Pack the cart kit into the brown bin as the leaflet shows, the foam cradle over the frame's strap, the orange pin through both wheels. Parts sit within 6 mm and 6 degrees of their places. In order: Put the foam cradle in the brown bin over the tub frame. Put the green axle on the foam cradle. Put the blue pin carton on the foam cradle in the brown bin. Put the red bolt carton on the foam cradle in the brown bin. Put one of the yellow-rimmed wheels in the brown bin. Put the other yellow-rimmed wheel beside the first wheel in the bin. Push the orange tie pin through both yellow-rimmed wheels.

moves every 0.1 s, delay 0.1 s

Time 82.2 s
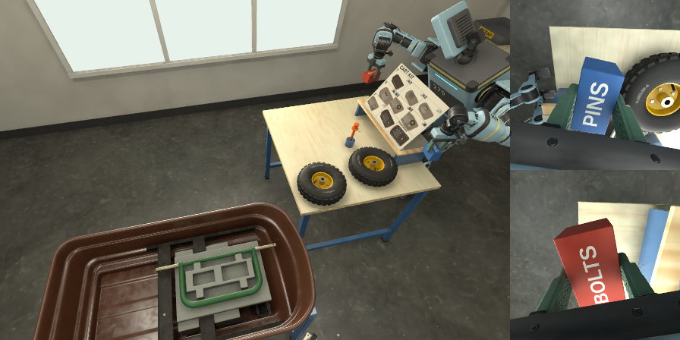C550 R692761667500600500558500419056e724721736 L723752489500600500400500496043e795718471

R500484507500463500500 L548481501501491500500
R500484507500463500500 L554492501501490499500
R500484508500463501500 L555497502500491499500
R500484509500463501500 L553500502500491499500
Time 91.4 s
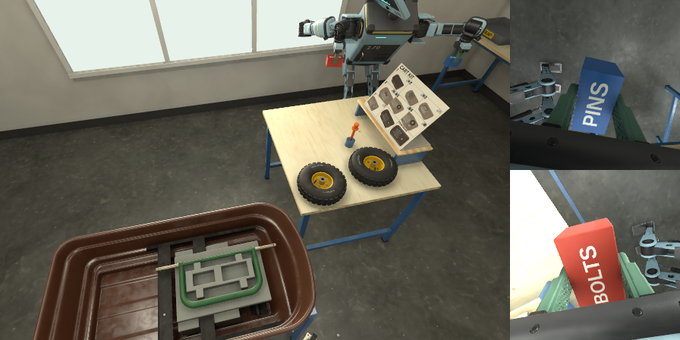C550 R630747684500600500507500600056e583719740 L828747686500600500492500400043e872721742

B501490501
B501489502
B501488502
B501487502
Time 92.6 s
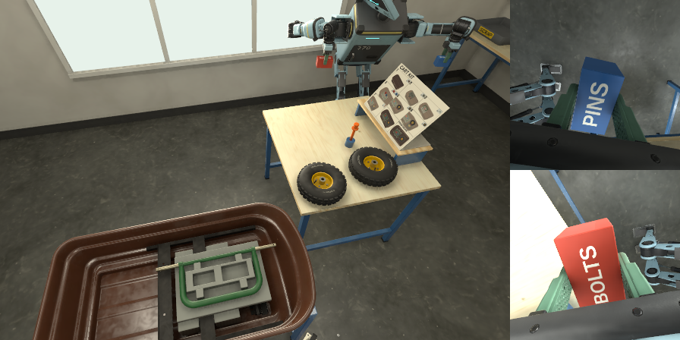C550 R612746681500600500506500600056e564719736 L810747687500600500494500400043e853721743

B502477503
B501476503
B501475503
B502474504
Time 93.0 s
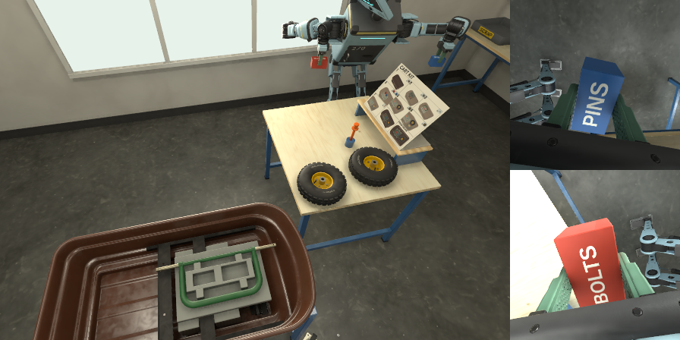C550 R602747679500600500505500600056e554719733 L800747687500600500495500400043e843721744

B502473504
B502472504
B502471504
B502471504
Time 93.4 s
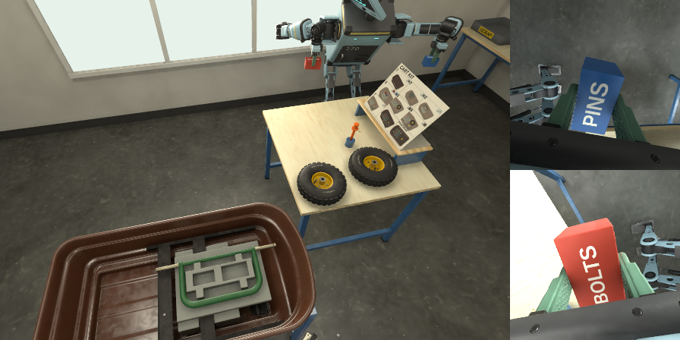C550 R591747676500600500503500600056e542719730 L789747687500600500497500400043e831721744

B502470504
B502469504
B502468504
B502467504
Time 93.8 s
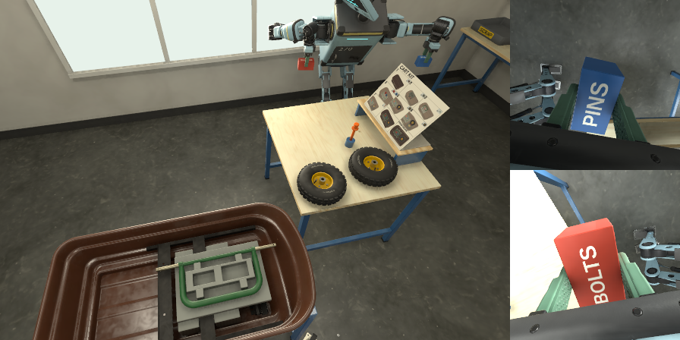C550 R579747674500600500502500600056e529719727 L777747687500600500498500400043e818721745

B503467505
B503466505
B502465505
B502464505
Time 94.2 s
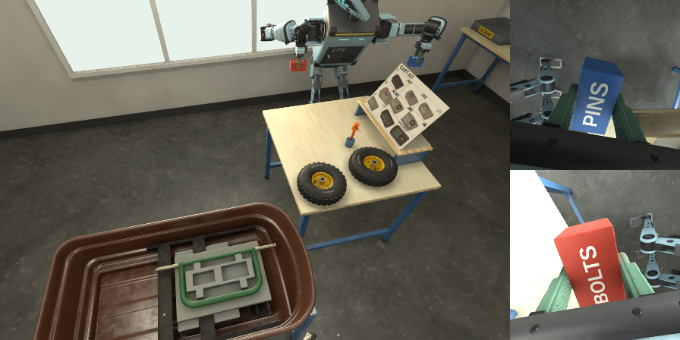C550 R566747670500600500501500600056e515719723 L763747686500600500499500400043e804721745

B503464505
B503464505
B502463505
B502462505
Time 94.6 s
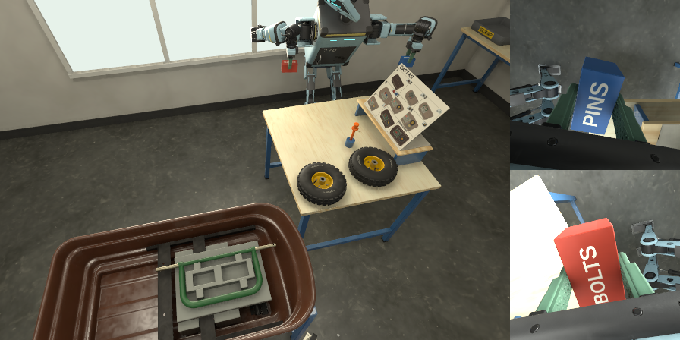C550 R552747667500600500499500600056e500719718 L749747685500600500501500400043e788721745

B503462505
B503461505
B503461505
B503461506
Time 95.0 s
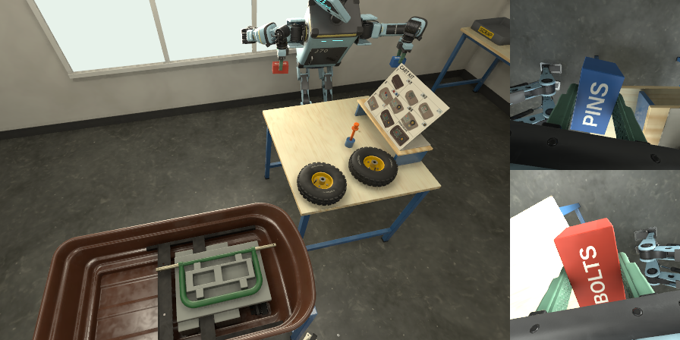C550 R536747663500600500498500600056e484719713 L733747684500600500502500400043e772721744

B503460506
B503460505
B503459505
B503459506
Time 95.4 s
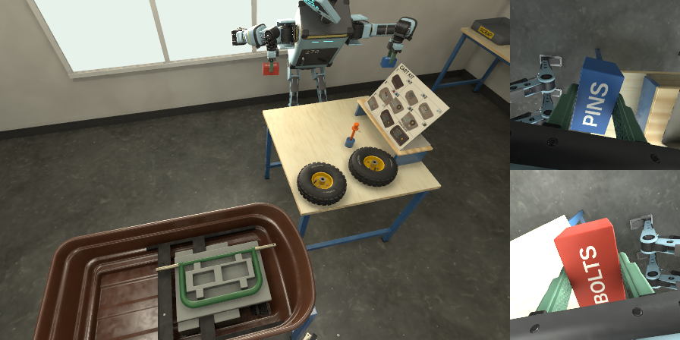C550 R521747658500600500496500600056e468719708 L717747683500600500504500400043e755721743

B503459506
B503459506
B502459505
B502458505
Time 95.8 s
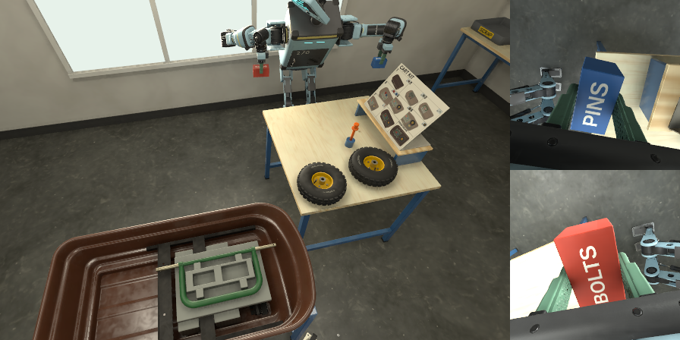C550 R505747653500600500494500600056e451719702 L701747681500600500506500400043e737721743

B503458506
B503459506
B503459506
B503458506
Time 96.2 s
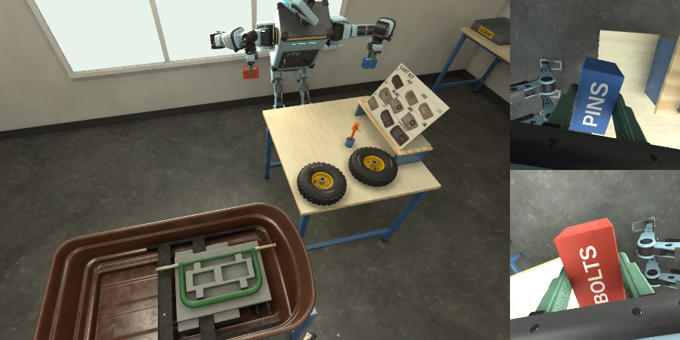C550 R489747648500600500492500600056e434719696 L684747680500600500507500400043e720721741

B503458506
B503458505
B503459505
B503459506
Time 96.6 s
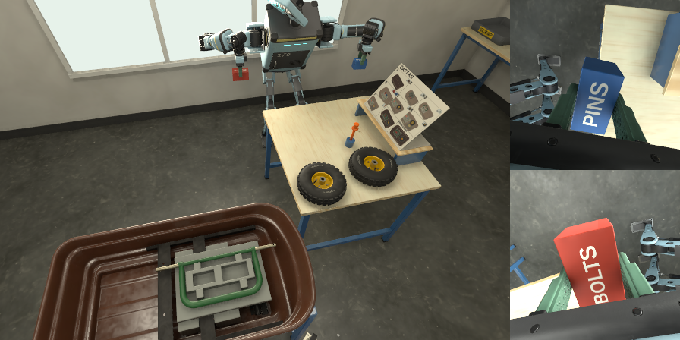C550 R473747642500600500491500600056e418719689 L668747677500600500509500400043e702721740

B503459506
B503459506
B503460505
B503460505
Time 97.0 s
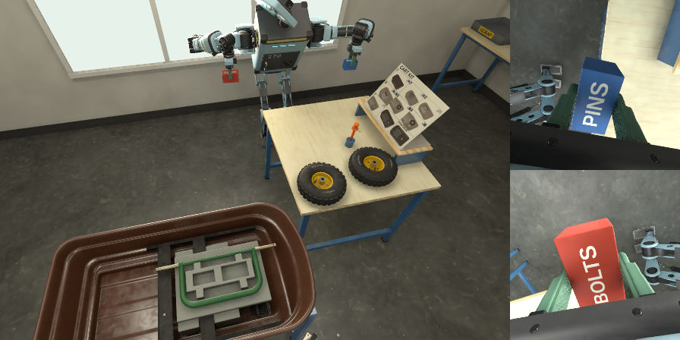C550 R458747636500600500489500599056e401719682 L652747675500600500511500401043e685721738

B503460505
B503461506
B503461506
B502461505
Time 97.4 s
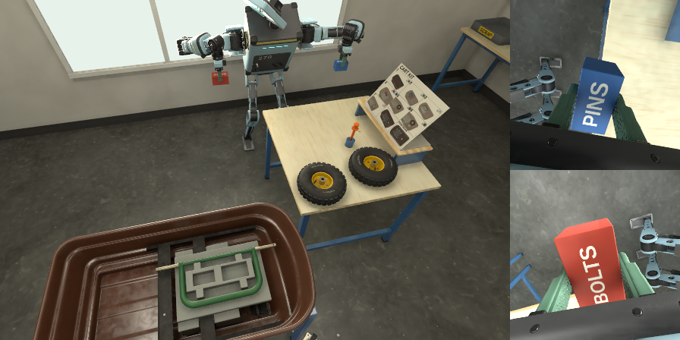C550 R443747630500600500487500599056e386719676 L636747672500600500513500401043e669721736

B502462505
B503463505
B503463505
B503463505
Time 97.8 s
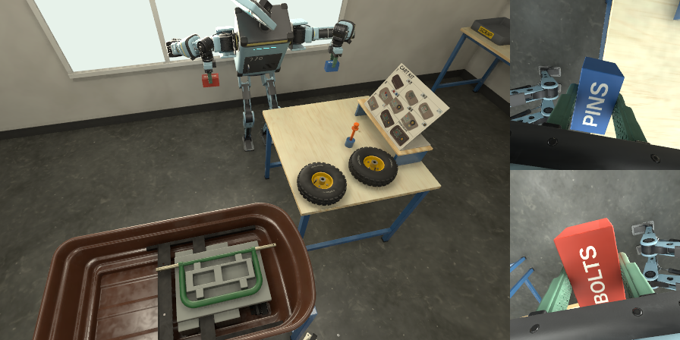C550 R429747625500600500486500599056e371719669 L621747670500600500514500401043e653721734

B502463505
B502464505
B502465505
B503466505
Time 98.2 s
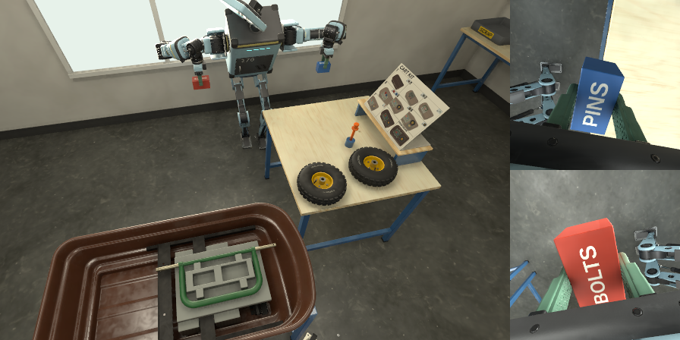C550 R415747619500600500484500599056e357719663 L607747667500600500516500401043e638721731

B503467505
B502467504
B502468504
B502469504
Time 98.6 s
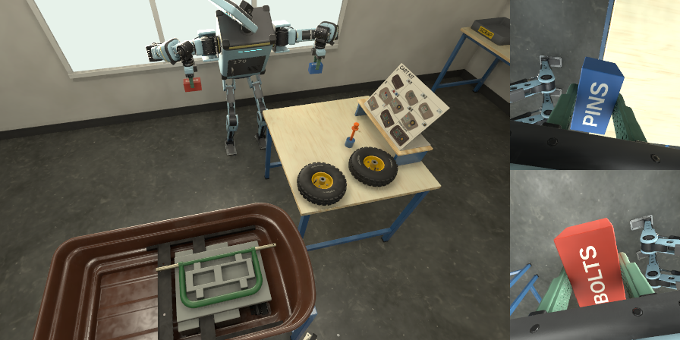C550 R403747614500600500483500599056e344719656 L594747664500600500517500401043e624721729

B502469504
B502470504
B502471504
B502472504
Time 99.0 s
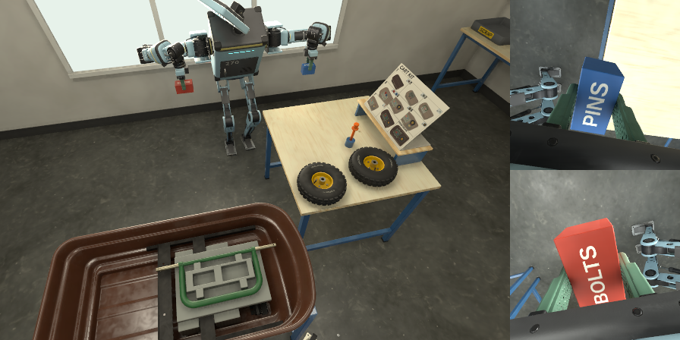C550 R392747609500600500482500598056e333719651 L583747661500600500518500402043e612721727

B502473504
B502474504
B502475503
B502476503
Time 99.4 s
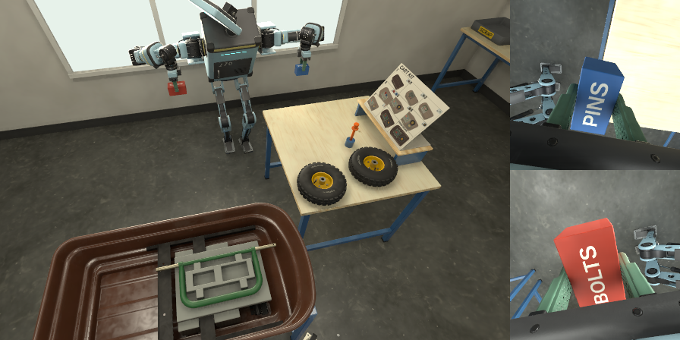C550 R382747604500600500481500598056e323719645 L573747659500600500519500402043e601721724

B502477503
B501478503
B501479503
B501480503
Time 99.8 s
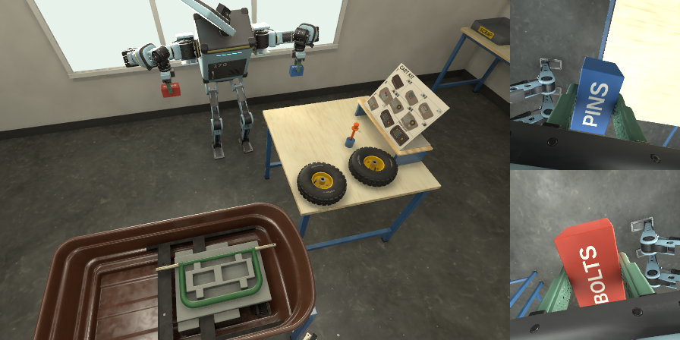C550 R374747600500600500480500598056e314719641 L564747657500600500520500402043e591721723

B501481503
B501482503
B502483502
B502484502
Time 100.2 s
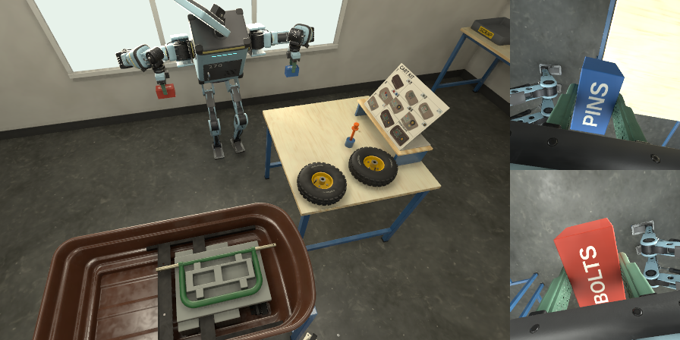C550 R368747597500600500479500598056e307719637 L557747655500600500521500402043e584721721

B501486502
B500487502
B501488502
B501488501
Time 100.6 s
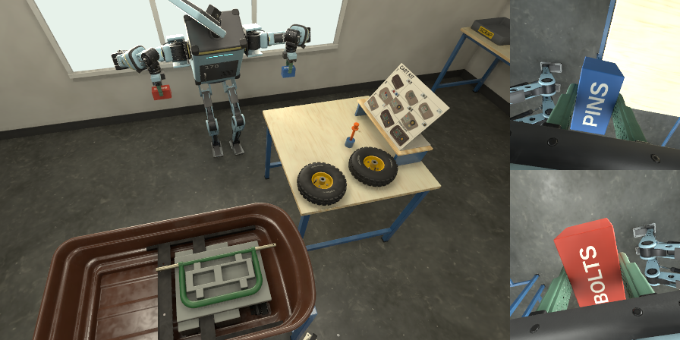C550 R363746595500600500478500598056e302719634 L552747654500600500521500402043e578721720

B501490501
B500491501
B500492501
B500493501
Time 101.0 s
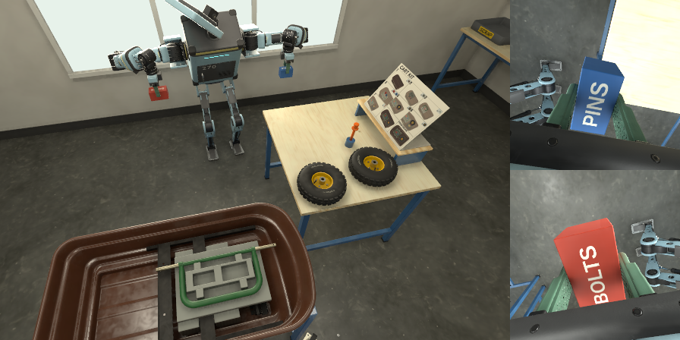C550 R360747593500600500478500598056e299719633 L548747653500600500522500402043e574721719

B501495501
B501496501
hold
B500499500
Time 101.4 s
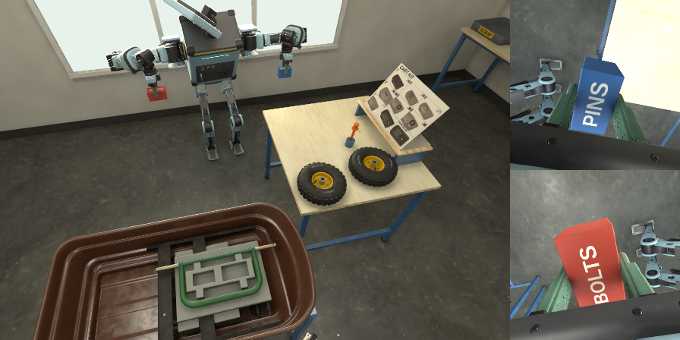C550 R358747592500600500478500598056e297719631 L547747652500600500522500402043e573721718

hold
hold
hold
B502499500
B505498500
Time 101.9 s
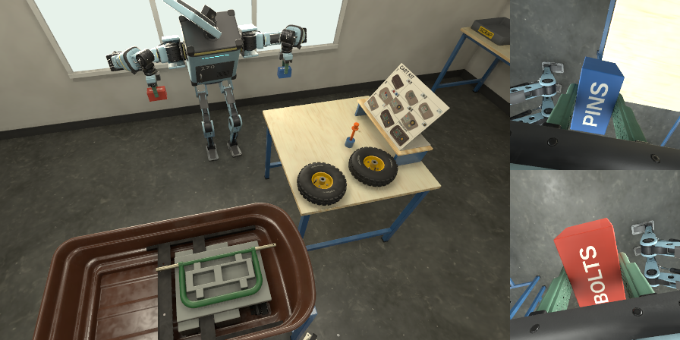C550 R358746592500600500478500598056e297719631 L547747652500600500522500402043e573721718

B510497500
B516495500
B521493500
B526492500
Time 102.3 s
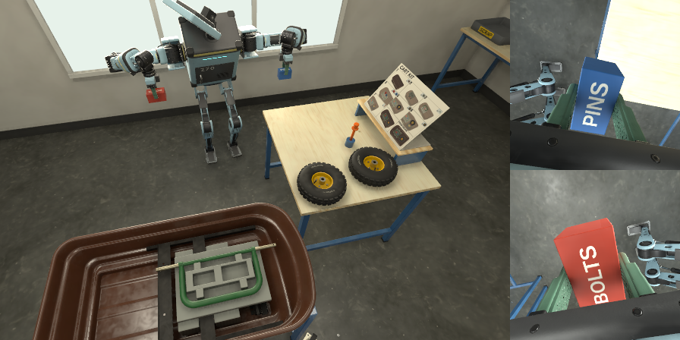C550 R358746585500600500478500598056e297719625 L547747645500600500522500402043e573721712

B530490500
B535489499
B539487499
B543486500
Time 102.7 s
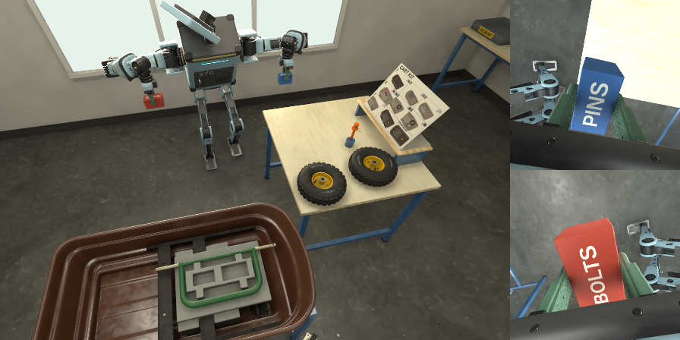C550 R358746570500600500478500598056e297719609 L546747630500600500522500402043e573721696

B547485500
B551484500
B555482499
B558481499
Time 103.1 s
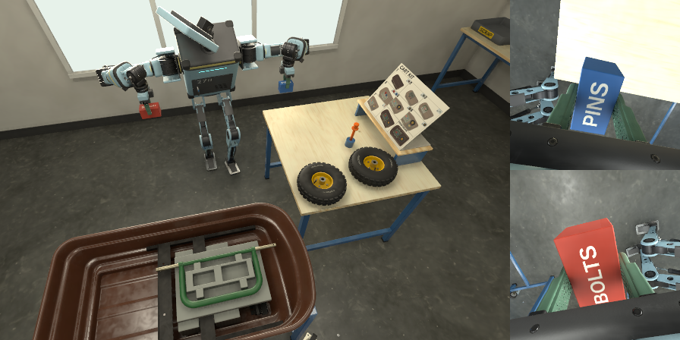C550 R358746547500600500478500598056e296719586 L546747607500600500522500402043e572721672

B560481499
B563480500
B565479500
B566478500
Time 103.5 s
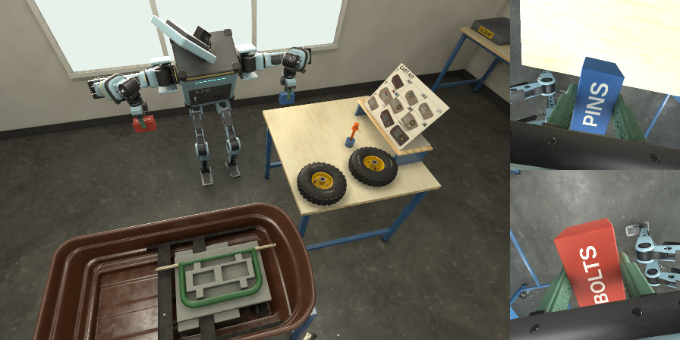C550 R357746518500600500478500598056e296719558 L546747578500600500522500402043e572721644

B568478499
B570478499
B571477499
B571477500
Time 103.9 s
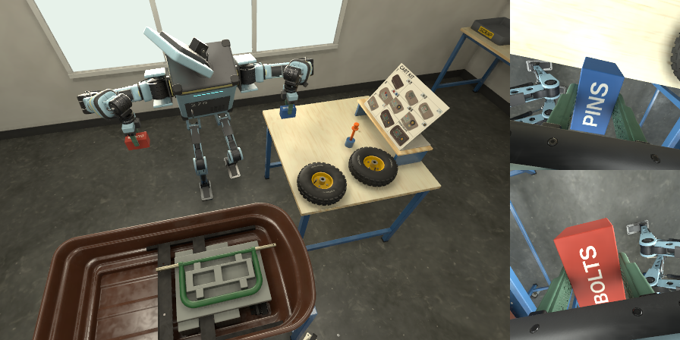C550 R356746487500600500479500598056e295719526 L545747545500600500521500402043e572721611

B570477500
B571477499
B570477499
B569478499
